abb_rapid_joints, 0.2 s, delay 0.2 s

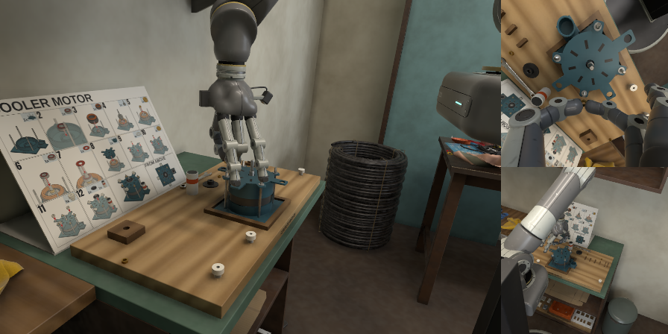R joints 34 47 41 113 -61 46 -109, 557 1 148, 0 0 -100, -72 69 0, 3, tips 0 -15 158, 30 106 170, 0 11 160, -30 106 171. Torso joints 885. Camera 305 635 379, 28 -90 -34, -95 -32 6
MoveAbsJ [33.7,47.2,41.2,112.8,-61.2,45.6,-109.1], vmax, fine, tool0;
g_MoveTo 2.7;
Set_thumb [0.0,-15.1,157.9];
Set_index [30.3,106.0,170.3];
Set_middle [0.0,11.0,160.0];
Set_ring [-30.3,105.5,170.6];
Set_torso [884.8];

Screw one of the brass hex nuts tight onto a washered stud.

MoveAbsJ [33.4,47.3,40.9,112.8,-61.5,45.2,-108.6], vmax, fine, tool0;
g_MoveTo 0.5;
Set_thumb [0.0,-12.6,156.4];
Set_index [30.3,106.2,170.0];
Set_middle [0.0,6.9,157.7];
Set_ring [-30.3,105.2,170.8];
